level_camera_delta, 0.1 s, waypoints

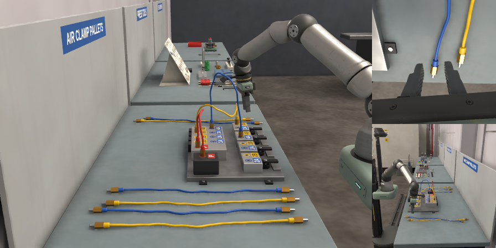R 256 474 1732, 13 99 2, -11 0 99, 32. Base. Camera 552, -1 30 95, 100 2 0

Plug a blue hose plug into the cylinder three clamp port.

R514494502504501467500 B500500500
